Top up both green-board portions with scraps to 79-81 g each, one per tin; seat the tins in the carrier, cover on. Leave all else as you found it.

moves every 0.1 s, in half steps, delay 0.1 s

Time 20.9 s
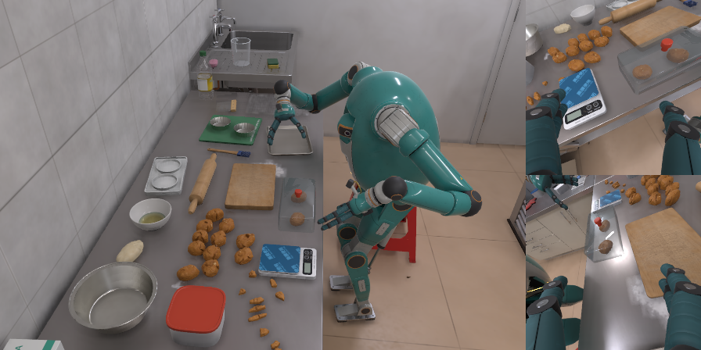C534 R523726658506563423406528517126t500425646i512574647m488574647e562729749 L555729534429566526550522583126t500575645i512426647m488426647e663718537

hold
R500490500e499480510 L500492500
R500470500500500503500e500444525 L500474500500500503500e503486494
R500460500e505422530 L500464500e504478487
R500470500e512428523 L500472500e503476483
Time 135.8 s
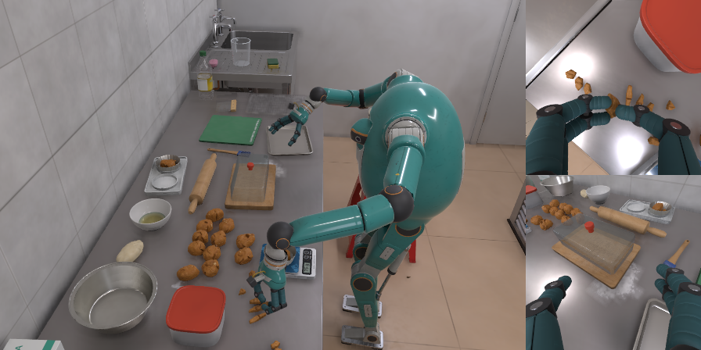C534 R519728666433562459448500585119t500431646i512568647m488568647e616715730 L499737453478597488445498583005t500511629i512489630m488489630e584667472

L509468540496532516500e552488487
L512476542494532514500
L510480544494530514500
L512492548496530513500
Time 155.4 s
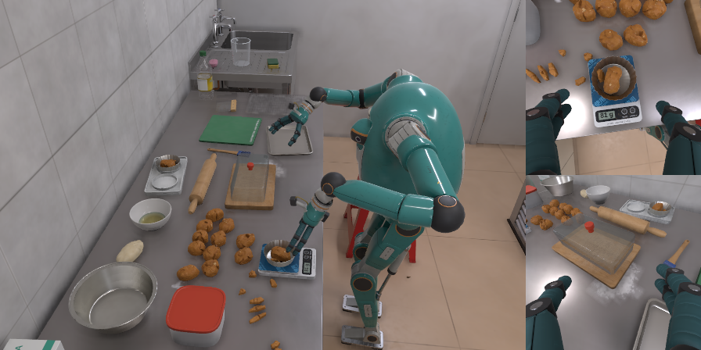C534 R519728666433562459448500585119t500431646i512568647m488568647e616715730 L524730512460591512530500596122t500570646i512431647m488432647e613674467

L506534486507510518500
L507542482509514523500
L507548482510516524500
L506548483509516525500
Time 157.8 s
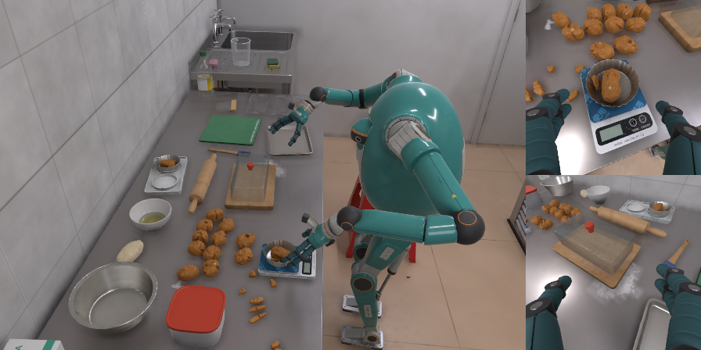C534 R519728666433562459448500585119t500431646i512568647m488568647e616715730 L524739512441575530545500589121t500570645i512431647m488432647e628686471

L496482510
L499494504500500500500
L500500500
hold
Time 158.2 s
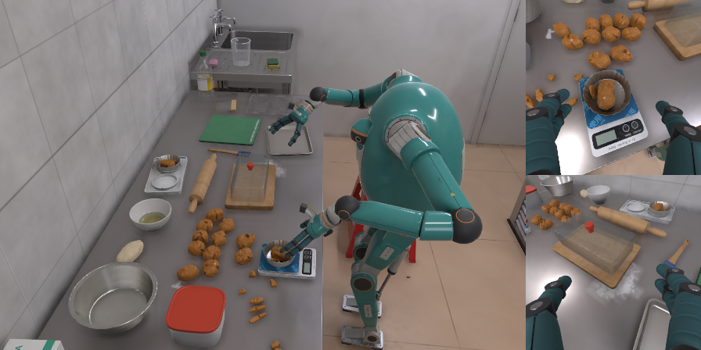C534 R519728666433562459448500585119t500431646i512568647m488568647e616715730 L523735514441575530545500589121t500570645i512431647m488432647e627685470

hold
hold
L490506502497496494500
L482510504494492486500
L472516509493488479500
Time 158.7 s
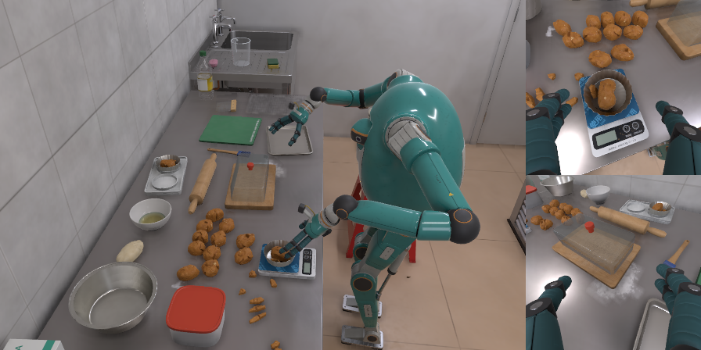C534 R519728666433562459448500585119t500431646i512568647m488568647e616715730 L521736514444579527543500590121t500570645i512431647m488432647e622684469

L466520509491484475500
L465520507488482472500e395454492
L469522506488484475500
L475536503491490483500
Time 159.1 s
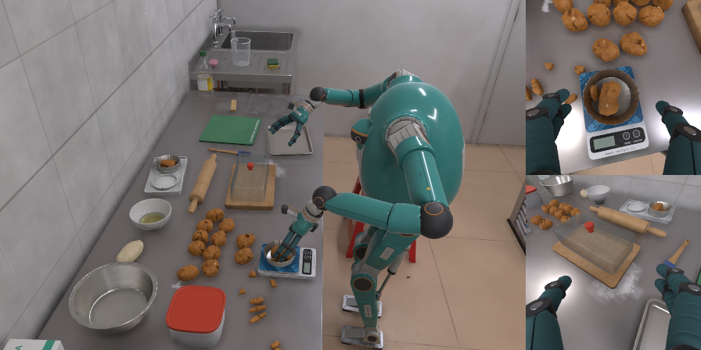C534 R518728666433562459448500585119t500431646i512568647m488568647e616714730 L514741516458590514531500595121t500570645i512431647m488432647e601676468

L483550503
L490548502499498499500
L499538501
L500520503
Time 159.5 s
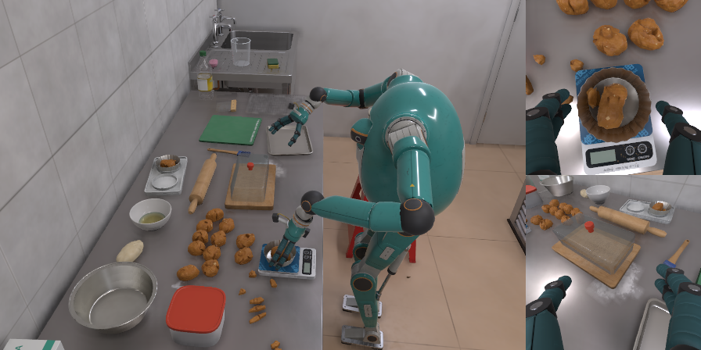C534 R519728666433562459448500585119t500431646i512568647m488568647e616714730 L512751516461591511529500596121t500570645i512431647m488432647e594678469

hold
L500500500
Lt500496500i500504500m500504500
Lt500488500i500512500m500512500
hold
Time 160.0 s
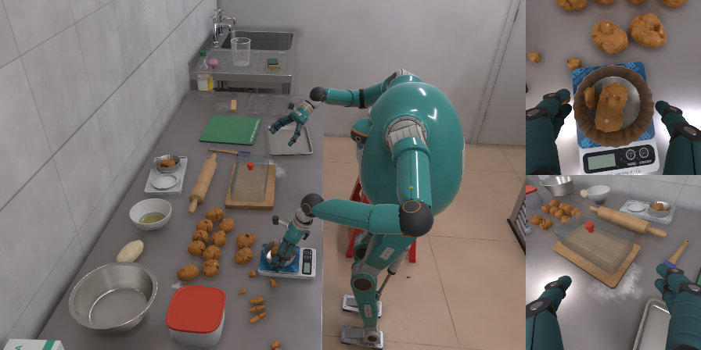C534 R519728666433562459448500585119t500431646i512568647m488568647e616714730 L512752516461591511529501596113t500565646i512435647m488436647e594678469

Lt500491500i500511500m500511500
Lt500495500i500504500m500504500
Lt500506500i500499500m500504500
Lt500503501i500502500m500501500
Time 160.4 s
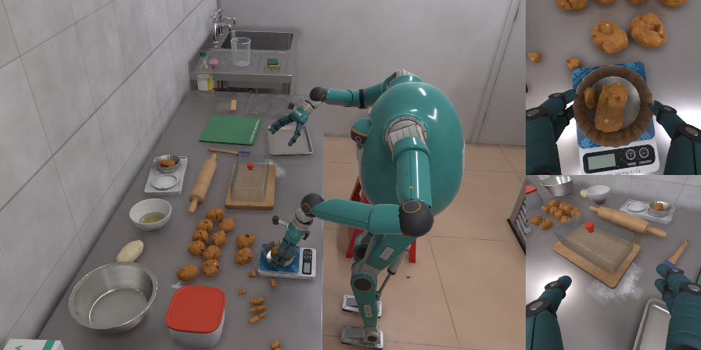C534 R519728666433562459448500585119t500431646i512568647m488568647e616714730 L512752516461591511529500596098t500559646i512442647m488445647e594678469

Lt500498501i500506500m500504500
Lt500490502i500510501m500507501
Lm500507501
Lt500487500i500512500m500510500
Lt500488500i500512500
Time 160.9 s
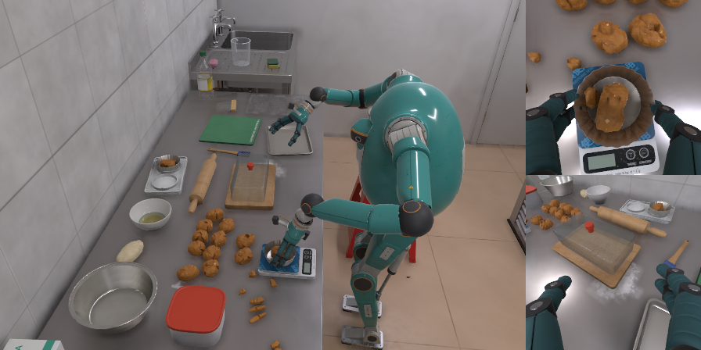C534 R519728666433562459448500585119t500431646i512568647m488568647e616714730 L512752516461591511529500596096t500560646i512445647m488447647e594678469

L500498500m500510500
L500484500
L500468500
L504454499
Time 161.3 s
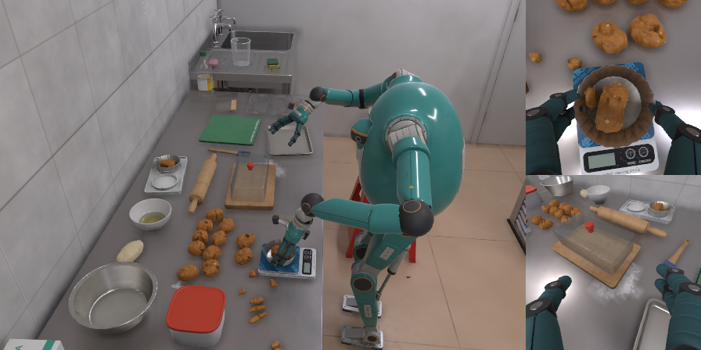C534 R518728666433562459448500585119t500431646i512568647m488568647e616714730 L512750516461591511529500596095t500559645i512445646m488448647e595676469

L510446498
L513440496
L514436494
L513448496
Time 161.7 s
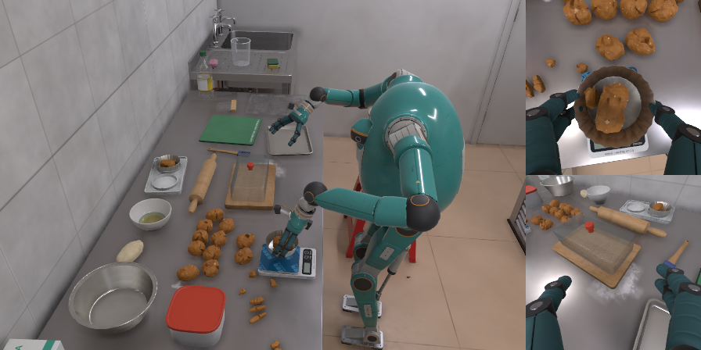C534 R519728666433562458448500585119t500431646i512568647m488568647e616714730 L514737515461591511529500596095t500559645i512445646m488448647e599672468

L507466499
L501484499
hold
hold
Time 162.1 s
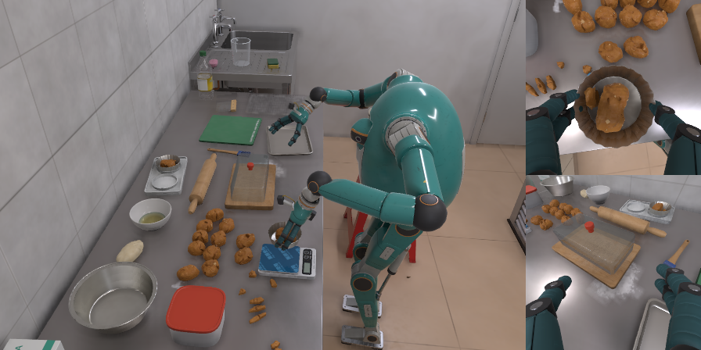C534 R519728666433562459448500585119t500431646i512568647m488568647e616714730 L515731515461591511529500596095t500559645i512445646m488448647e601672468

L487500516500506500500
L472500534500510500500
L459502547500514500500
L454504556501516499500e418432523
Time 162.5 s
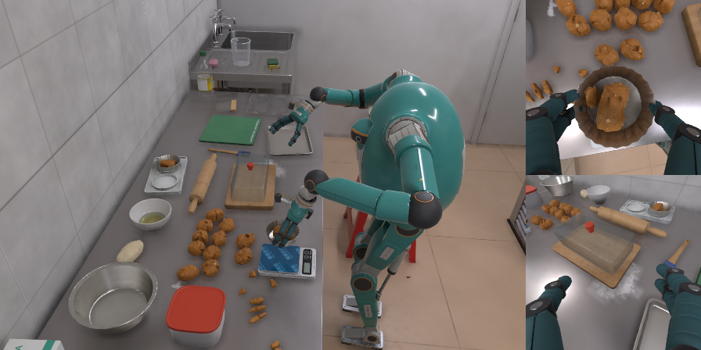C534 R519728666433562459448500585119t500431646i512568647m488568647e616714730 L511731520462591513534500594095t500559645i512445646m488448647e592667469

L457504553501514499500e422424528
L465500538501510501500e444456523
L472498529501508501500e468508507
Re500502500 L476500527500510500500e473552502
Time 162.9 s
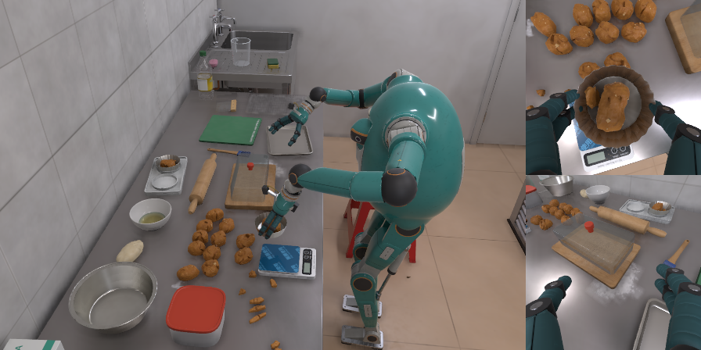C534 R518728666433562459448500585119t500431646i512568647m488568647e616715730 L502732530463591517542500591095t500559645i512445646m488448647e579658474

L475502529500510500500e476570502
L469500534501510501500e469574509
L457504553500514500500e449588523
L441506571500516500500
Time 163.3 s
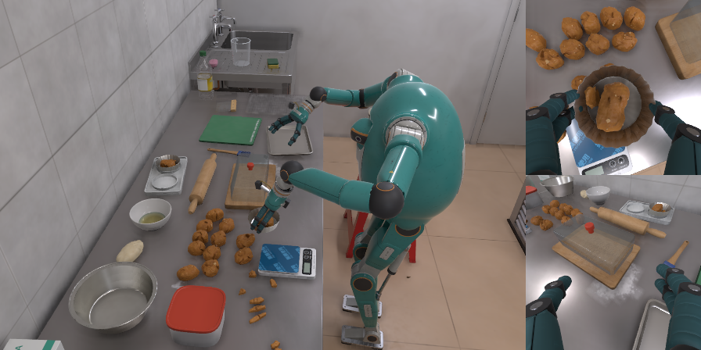C534 R519728666433562459448500585119t500431646i512568647m488568647e616715730 L496732537465591520549500587095t500559645i512445646m488448647e571676477

L430498580500512503500
L431504581499506501500
L434502581500504500500
L434500581501504501500e426524573
